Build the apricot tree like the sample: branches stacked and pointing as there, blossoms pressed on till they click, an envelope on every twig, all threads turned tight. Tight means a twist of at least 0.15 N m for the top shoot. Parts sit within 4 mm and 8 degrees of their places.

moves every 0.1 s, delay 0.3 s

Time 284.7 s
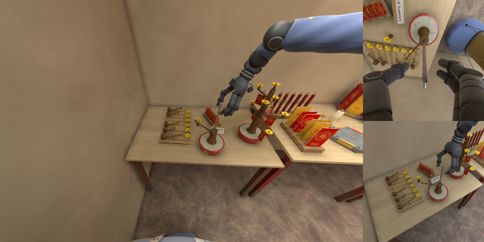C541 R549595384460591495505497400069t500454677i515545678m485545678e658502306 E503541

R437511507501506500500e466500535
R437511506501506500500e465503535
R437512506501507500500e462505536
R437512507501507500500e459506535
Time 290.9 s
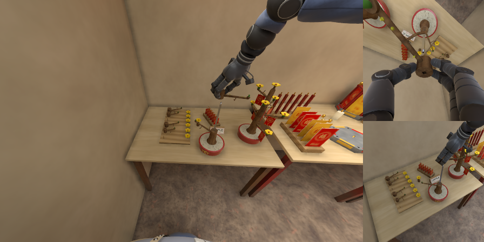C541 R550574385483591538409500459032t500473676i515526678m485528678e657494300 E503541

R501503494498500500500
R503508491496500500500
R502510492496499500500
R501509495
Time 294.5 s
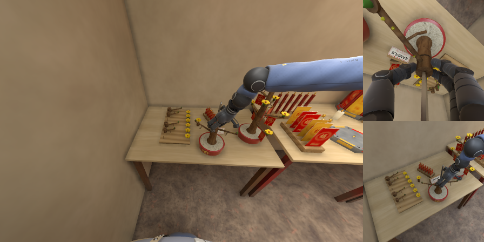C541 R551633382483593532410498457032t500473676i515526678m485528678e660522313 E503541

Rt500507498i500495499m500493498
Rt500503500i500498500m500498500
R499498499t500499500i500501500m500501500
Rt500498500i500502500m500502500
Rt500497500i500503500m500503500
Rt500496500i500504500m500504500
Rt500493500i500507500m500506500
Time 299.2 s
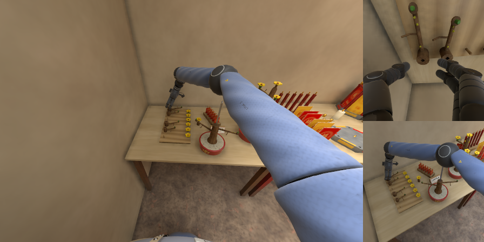C541 R472659483462592510477501403065t500455677i515543678m485543678e540554365 E503541

hold
R500501498t500505500i500495500m500495500
R499508498t500512500i500488500m500488500
R499515498t500512500i500488500m500488500
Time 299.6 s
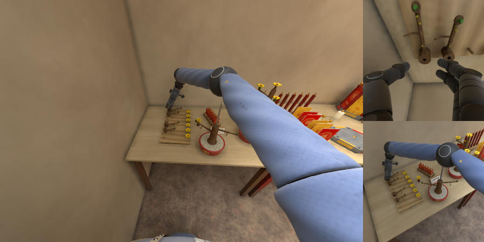C541 R472659483461592511477502403065t500455677i515543678m485543678e541554366 E503541

R498518498499500500500t500512500i500488500m500487500
R499516499t500508500m500492500
R499515498t500505499i500497499m500496499
R500512498t500503500i500497500m500496500
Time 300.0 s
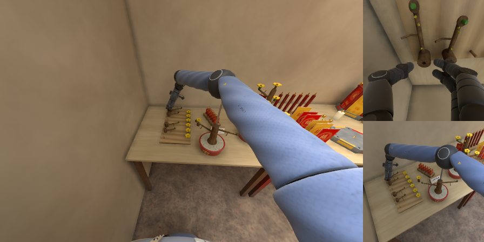C541 R471665483461592510477501403040t500468677i515530678m485531679e538558366 E503541

R500507498i500499500m500498499
R499503497t500507498i500495499m500494498
Rt500513496i500492498m500490497
Rt500515495i500491497m500489497
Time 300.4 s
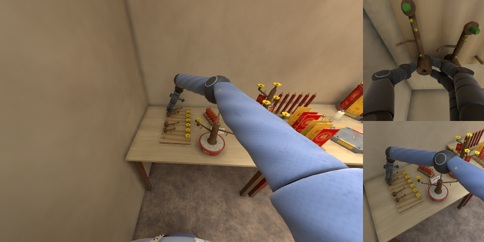C541 R471670483461592510477501403031t500473677i515526678m485526678e536563365 E503541

Ri500491497m500489497
Ri500490497
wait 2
R500484497
R502470496500502499500
R507460491498506499500
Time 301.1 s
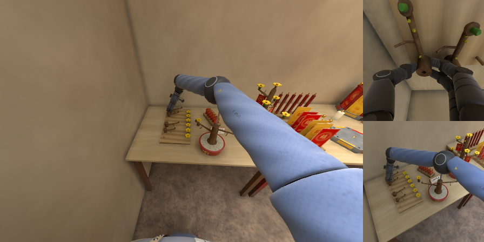C541 R471670483461592510477501403027t500474676i515524677m485524678e536563365 E503541

R512462482495511498500t500512496i500492498m500491498
R521463474492518496500t500510496i500494498m500492498
R526464466490524495500t500512496i500492498m500491498
R529464461490528494500t500513495i500491497m500489497
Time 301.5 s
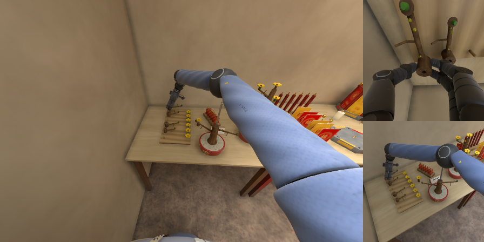C541 R473659480463592511471500404027t500474676i515524677m485524678e547549366 E503541

R531464459490530493500t500514495i500490497
R531464458490530493500e532473493
R531465459491531493500e528474492
R531465459492531493500e527477491
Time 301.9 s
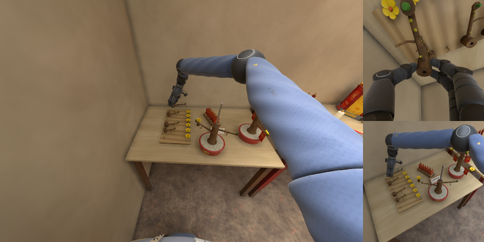C541 R484644466473596512439492421027t500475676i515524677m485525678e568534364 E503541

R531465459493531493500e526478490
R531465459495531493500e520467487
R530465459496532493500e513454483
R530465459496532493500e508449480
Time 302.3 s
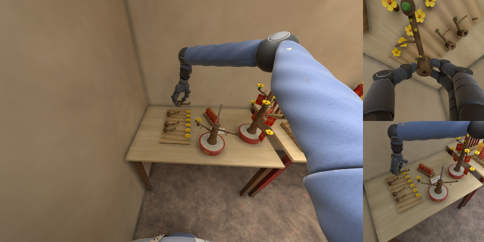C541 R498629449487599511410493457027t500475676i515524677m485525678e583523360 E503541

R531464460497532493500e506452480
R531465460499532493500e510463481
R531465459500532493500e513472483
R531466459501532493500e514478484
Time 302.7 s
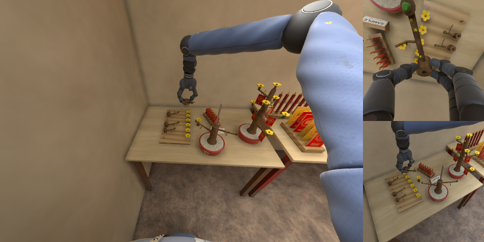C541 R511615433500599510400500501027t500475676i515524677m485525678e590502351 E503541

R531465460502532493500e512478484
R531465459503532492500e510475482
R530464459504532492500e504464476
R530464459505532492500e498455470
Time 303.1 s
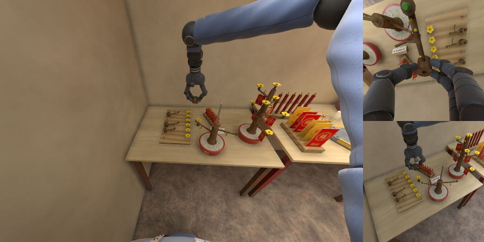C541 R523602418512599510409506541027t500475676i515524677m485525678e597493345 E503541

R530464459506531493500e495452466
R530465460507530493500e494454464
R529468462508529493500e492457464
R525475467508526493500e486460466
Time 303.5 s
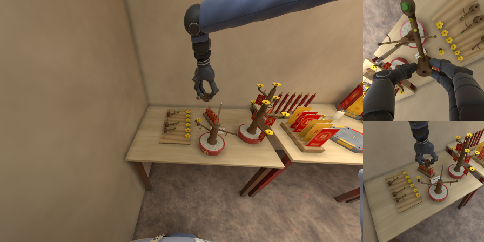C541 R538586399527596509442509581027t500475676i515524677m485525678e601472330 E503541

R520482473507521494500e483464469
R511490484503512496500e487479482
Re494493495
R500500500500501500500t500511496i500492497m500490497
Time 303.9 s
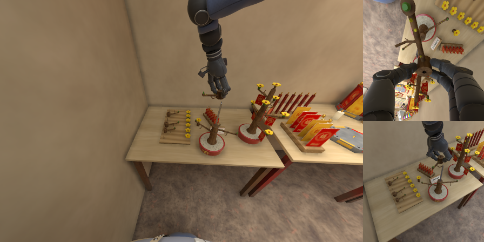C541 R550575385538592508477501597027t500475676i515524677m485525678e597455314 E503541

R499500500t500509497i500493498m500492498
hold
hold
hold
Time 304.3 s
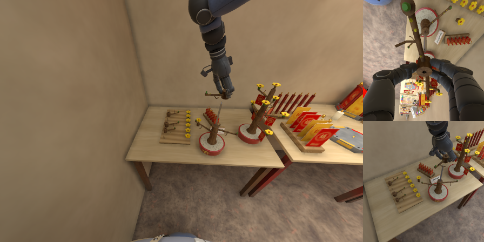C541 R553574382540591507484499599028t500475676i515524677m485525678e596453312 E503541

R498498499
hold
hold
R495504498500502501500e493498500
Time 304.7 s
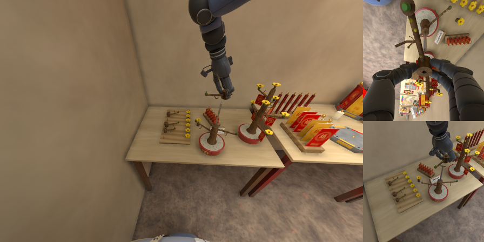C541 R553573382540591507484499599028t500474676i515524677m485525678e596453313 E503541

R492509498500504502500e488495499
R492510499500504502500t500510497e492498502
R495509499t500511496i500491497m500490497
R499508499t500510497i500493498m500491497
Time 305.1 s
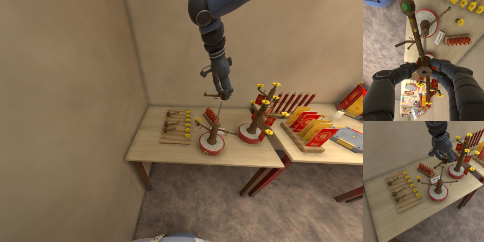C541 R551575382539592506487499599028t500474676i515524677m485525678e592451312 E503541

R500508499t500509497
R499504499m500492498
hold
hold
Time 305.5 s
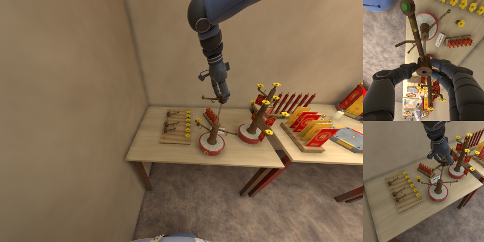C541 R550580382539592505489499599028t500474676i515524677m485525678e592452314 E503541

hold
hold
hold
R499499499
R500499499
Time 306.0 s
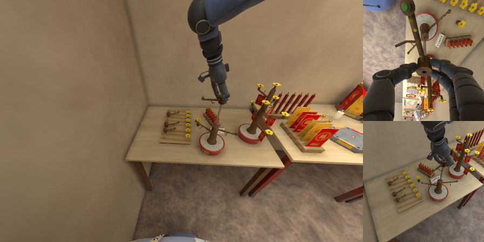C541 R550580382538592505489499599028t500474676i515524677m485525678e592453314 E503541

hold
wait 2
R498500499
R499502499
R499504499
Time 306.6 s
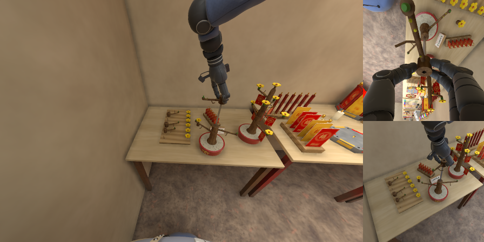C541 R550580382538592505489499599028t500474676i515524677m485525678e593453314 E503541

R499504499
R499504499
R499504499
R499505499
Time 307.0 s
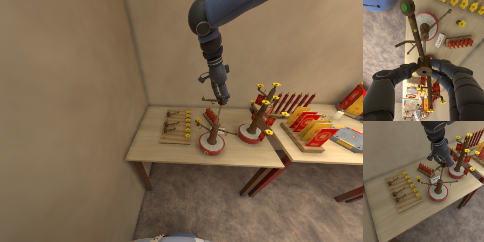C541 R550582382538592505489499599028t500474676i515524677m485525678e593454315 E503541

R499505499t500511497i500492498m500491497
R499503499t500509497i500493498
hold
Rt500511497i500492498
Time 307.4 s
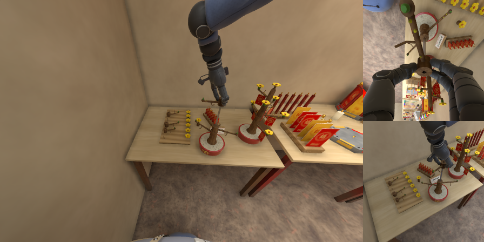C541 R550584382538592505489499599028t500474676i515524677m485525678e593455317 E503541

Rt500509497i500493498m500492498
R499501499
R500519499e500510511
R500541499e500521522
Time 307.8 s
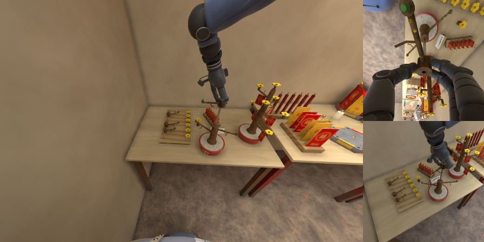C541 R550585382538592505489499599028t500474676i515524677m485525678e593455317 E503541

R500553499t500510497e500528528
R500555499t500512496i500491497m500490497e501531529
R500550499501499500500t500513496i500490497m500489497e501529527
R500545499t500514496e500528524
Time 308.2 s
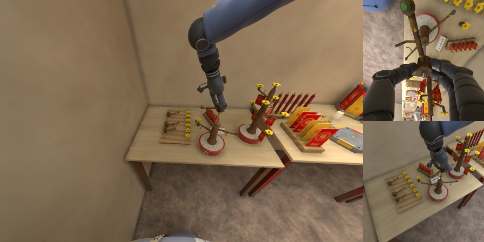C541 R550599382539592505489499599028t500474676i515524677m485524678e592462324 E503541

R500535499e500523519
R500526499e501518514
R500513499
hold
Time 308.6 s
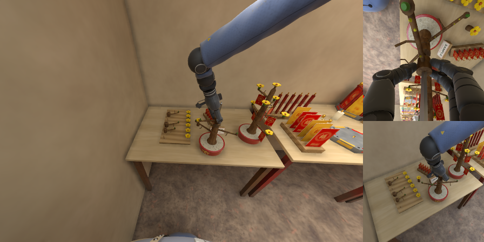C541 R550619382539592506488499599027t500475676i515524677m485524678e591473334 E503541

hold
hold
hold
R499499500
